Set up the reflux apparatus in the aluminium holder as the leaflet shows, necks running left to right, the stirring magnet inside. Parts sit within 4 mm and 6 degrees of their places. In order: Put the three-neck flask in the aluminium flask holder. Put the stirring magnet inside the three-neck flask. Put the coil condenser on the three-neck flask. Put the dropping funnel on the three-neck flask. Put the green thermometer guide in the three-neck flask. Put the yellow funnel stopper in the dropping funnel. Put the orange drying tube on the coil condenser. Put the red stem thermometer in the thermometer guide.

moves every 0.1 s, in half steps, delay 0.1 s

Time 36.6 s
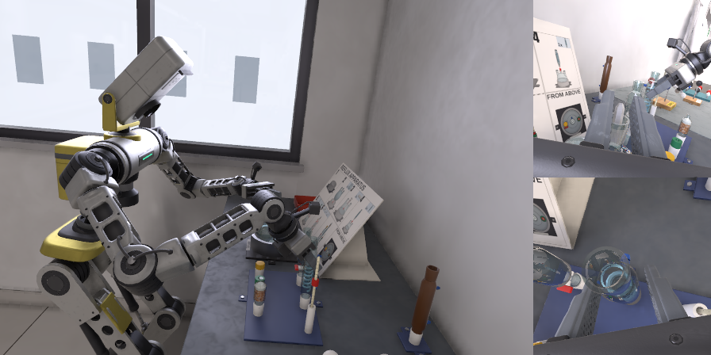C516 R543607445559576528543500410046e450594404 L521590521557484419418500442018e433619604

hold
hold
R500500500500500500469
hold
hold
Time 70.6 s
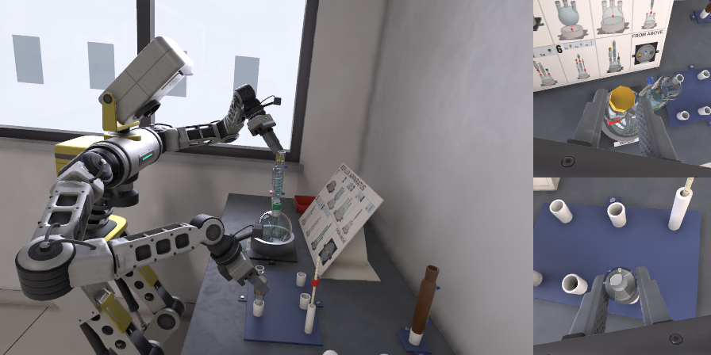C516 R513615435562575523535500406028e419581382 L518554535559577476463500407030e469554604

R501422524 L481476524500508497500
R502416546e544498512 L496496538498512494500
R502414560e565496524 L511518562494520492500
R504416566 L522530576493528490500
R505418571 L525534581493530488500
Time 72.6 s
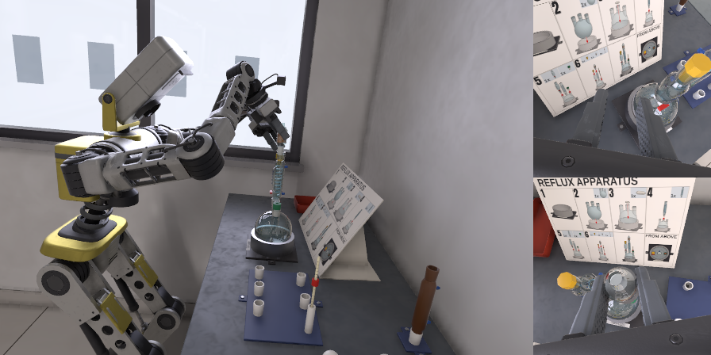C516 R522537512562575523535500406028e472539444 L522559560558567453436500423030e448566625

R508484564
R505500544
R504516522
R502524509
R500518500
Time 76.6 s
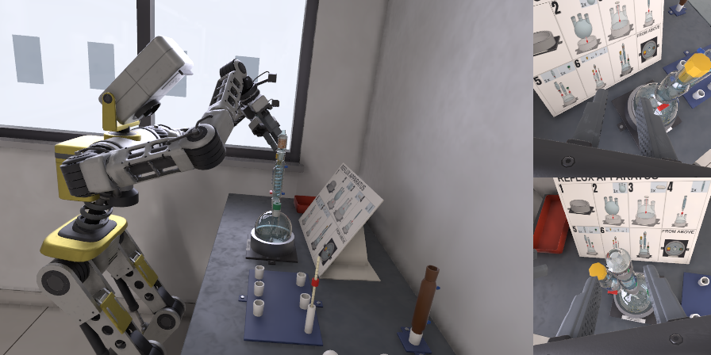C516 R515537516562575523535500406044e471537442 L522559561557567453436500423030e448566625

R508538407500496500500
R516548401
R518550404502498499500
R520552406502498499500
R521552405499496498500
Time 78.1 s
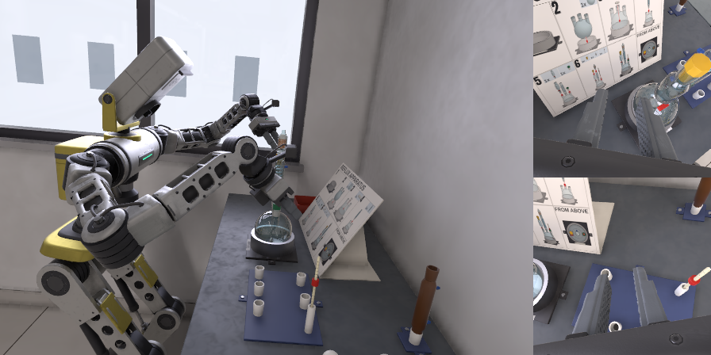C516 R530576439563572530542500409024e440571388 L522559560557567453436500423030e448566625

R522546412
R518540424
R514530445
R508520464
R504510482
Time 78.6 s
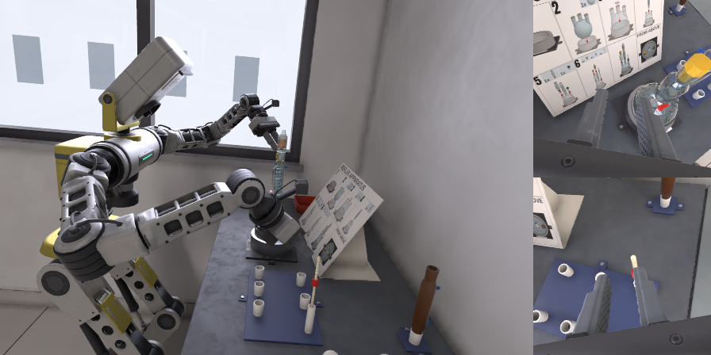C516 R534587420564571530543500410024e434574385 L522559560557567453436500423030e448566625

R501502494
hold
hold
R511514504
R523528511
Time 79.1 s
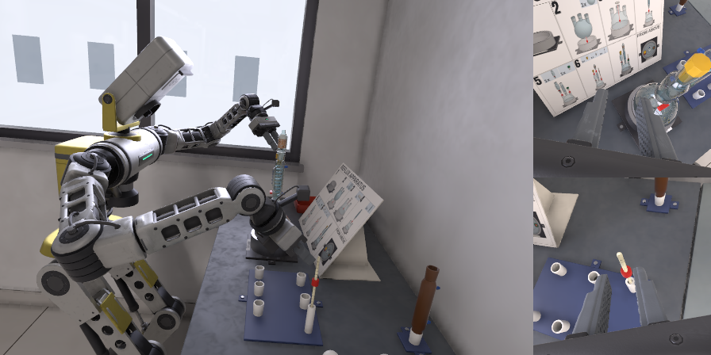C516 R535589418564571530543500410024e434574386 L522559560557567453436500423030e448566625

R530536513
R530534513
R524530512
R520524510
R511512504
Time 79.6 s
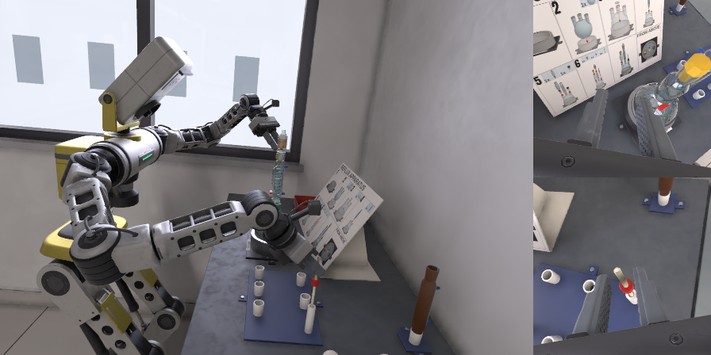C516 R542597422564571530543500410024e439578389 L522559560557567453436500423030e448566625

R504504502
hold
R500500500500500500476
hold
hold
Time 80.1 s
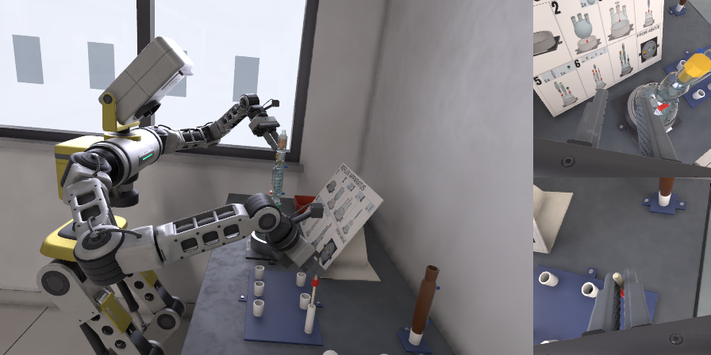C516 R543598422564571530543500410005e440578390 L522559560557567453436500423030e448566625

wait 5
R500498497
hold
R500500497498500501500
hold
R499500498
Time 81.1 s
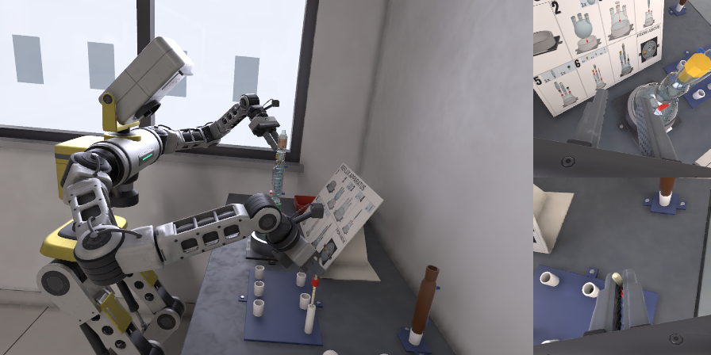C516 R543598422563571531543501410005e440578390 L522559560557567453436500423030e448566625

R499496498
R499480498
R499460498
R499442498
R500434500
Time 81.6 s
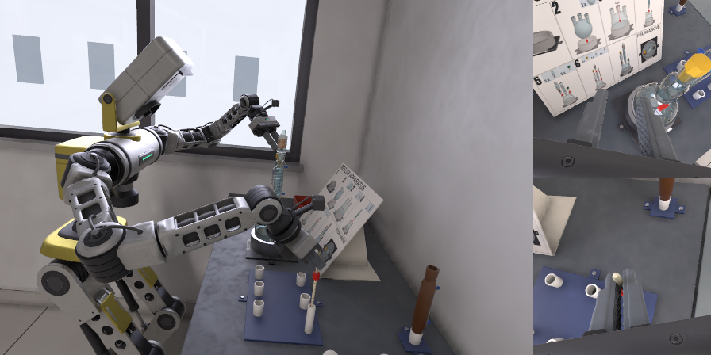C516 R543590422563571531543501410005e441575390 L522559560557567453436500423030e448566625

R500430500
R501432502
R499438508
R495444521
R489448548
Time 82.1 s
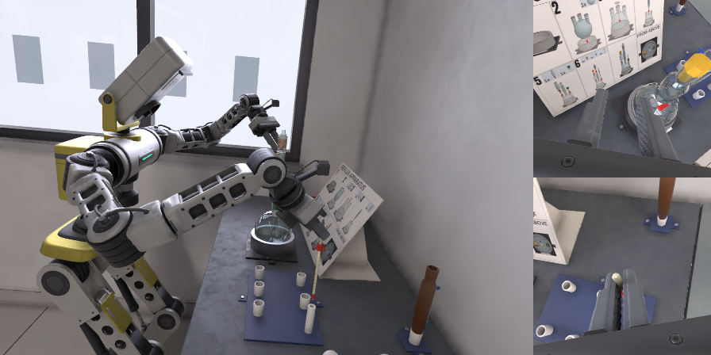C516 R542573424563571530543500410005e446569392 L522559560557567453436500423030e448566625

R482450573
R478456591
R476460595
R476464598
R477464597
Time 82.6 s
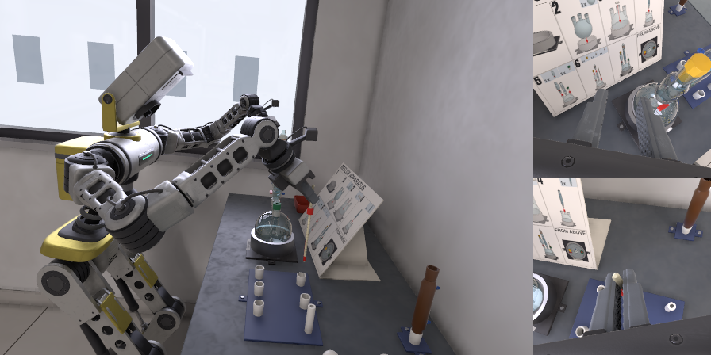C516 R537561447563571530543500410005e453564398 L522559560557567453436500423030e448566625

R478468598
R477470599
R477470599498500501500
R477472599
R478476601
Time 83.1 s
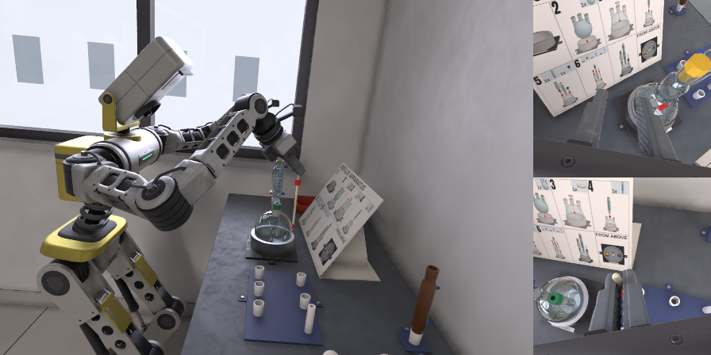C516 R531553473563572529543499409005e463557410 L522559560557567453436500423030e448566625

R478478601
R478480601
R478482601
R480488594
R482492583
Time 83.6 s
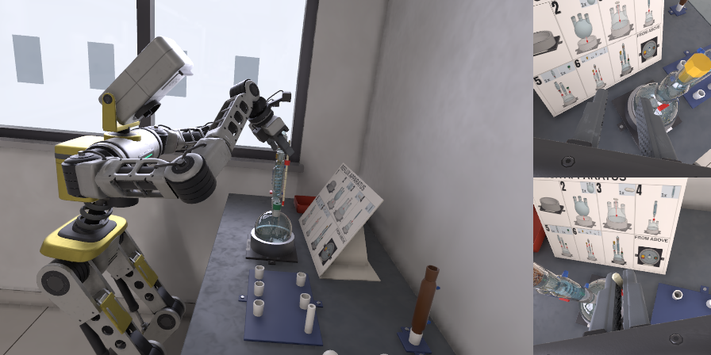C516 R525548500563572529542499409005e471549428 L522559560557567453436500423030e448566625

R488500564
R492508543
R495516521
R498522507
R499516498
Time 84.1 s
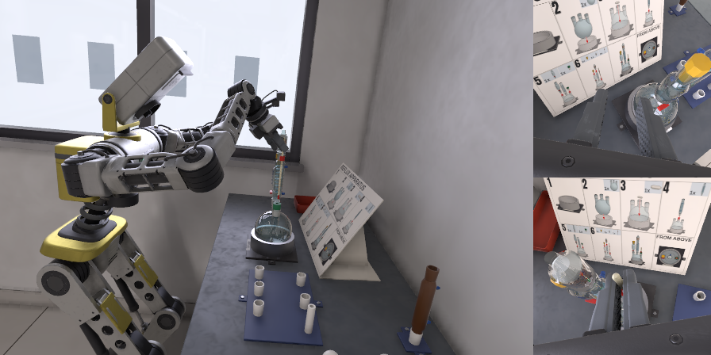C516 R523551511563572529543499410005e473549435 L522559560557567453436500423030e448566625

hold
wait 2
R500502500
R500506500501500502500
R500510500
R500510500
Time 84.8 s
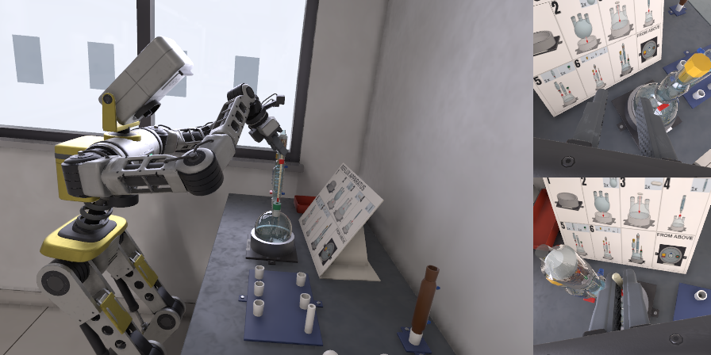C516 R523552510562572530543500410005e473550434 L522559560557567453436500423030e448566625

R500512500
R500512500
R500512500
R501510502
R501508502
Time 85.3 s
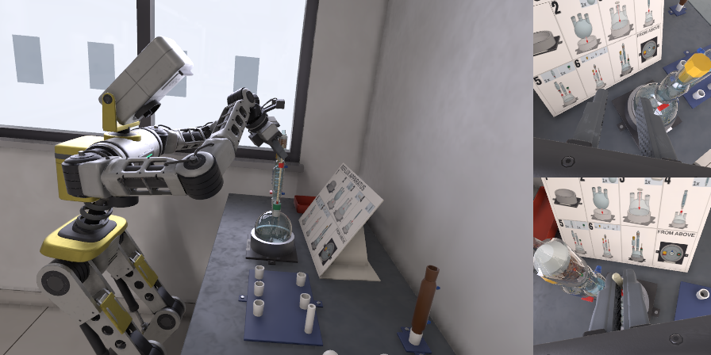C516 R523555510562572530543500410005e473552434 L522559560557567453436500423030e448566625

R500504500
hold
hold
hold
R500522500
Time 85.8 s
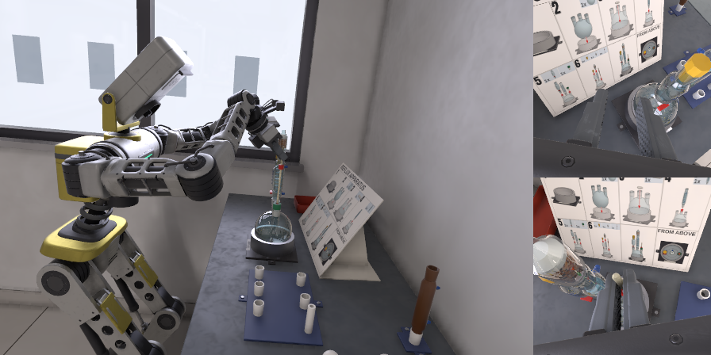C516 R523556510562572530543500410005e473552433 L522559560557567453436500423030e448566625

R500546500
R500564500
R500572500
R500578500
R499574498
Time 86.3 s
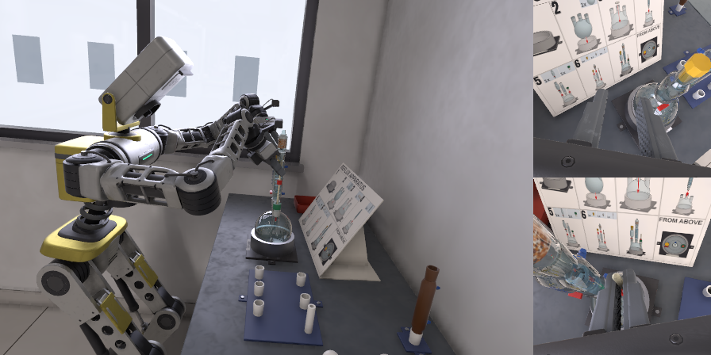C516 R523573511562572530543500410005e473562430 L522559560557567453436500423030e448566625

R499562498
R498546501
R500530500
R500520500
R500512500
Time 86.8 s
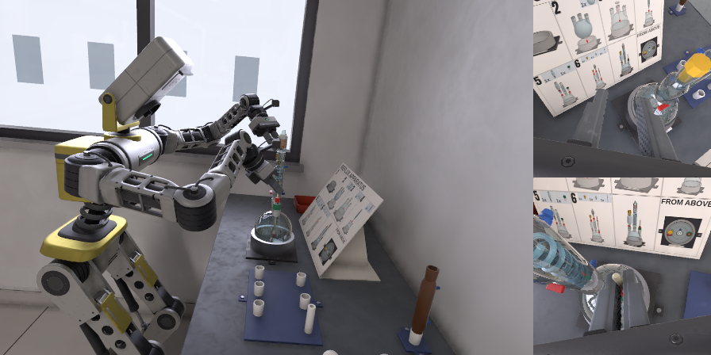C516 R523584510562572530543500410005e472568428 L522559560557567453436500423030e448566625

hold
hold
R500500500500500500510
R500500500500500500509
hold
hold
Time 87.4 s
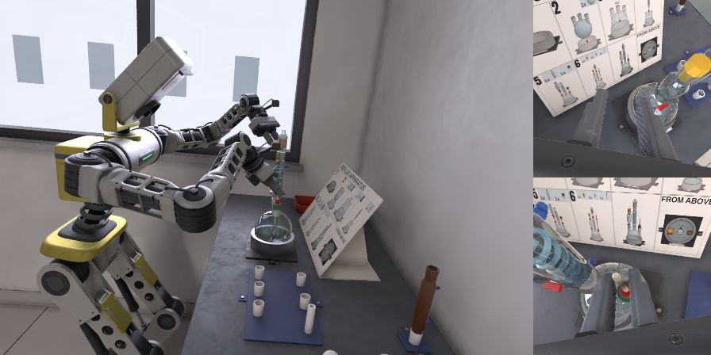C516 R523585510562572530543500410014e472569428 L522559560557567453436500423030e448566625

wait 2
R488486494
R476472488
R468462484
R467462482498498501500
R475466473500494500500
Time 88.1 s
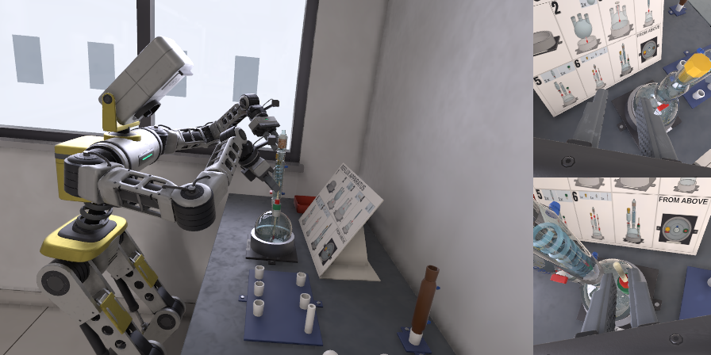C516 R518579508562572530543500410014e471565425 L522559560557567453436500423030e448566625

R487476460502488499500
R502486439502480496500
R512490422502472496526
R516492411502468496500
R519492411503468498500
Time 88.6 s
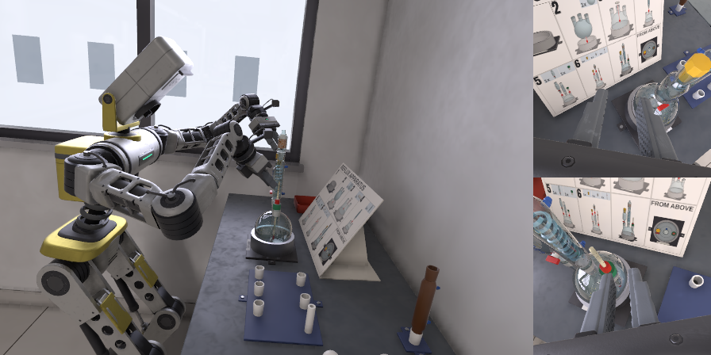C516 R517573493558570541558500419039e461568407 L522559560557567453436500423030e448566625

R518492420505472496500
R516494434505476496500
R511496452500482497500
R509498468499488498500e481498482
R504500485
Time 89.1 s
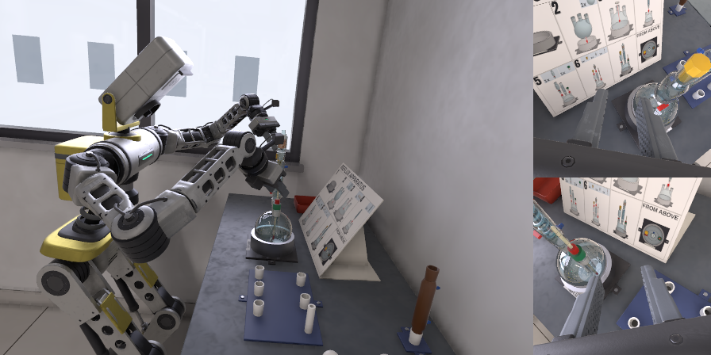C516 R520572475549567555574500433040e452570397 L522559560557567453436500423030e448566625

R501500494
hold
hold
hold
hold
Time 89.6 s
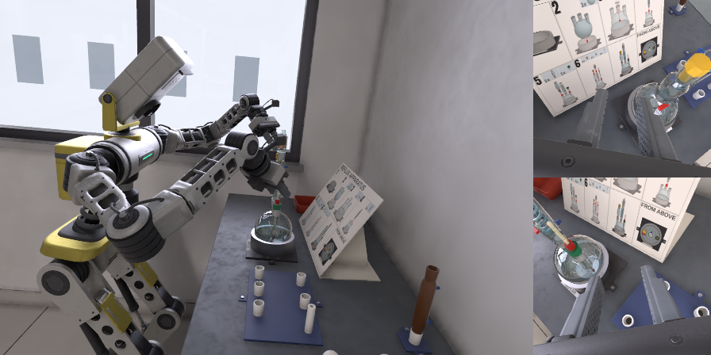C516 R521572473549567556575500434040e451570397 L522559560557567453436500423030e448566625

hold
hold
hold
hold
hold
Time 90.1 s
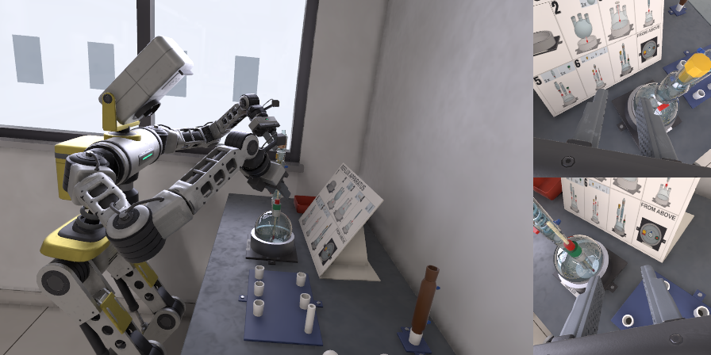C516 R521572473549567555575500434040e451570397 L522559560557567453436500423030e448566625

done
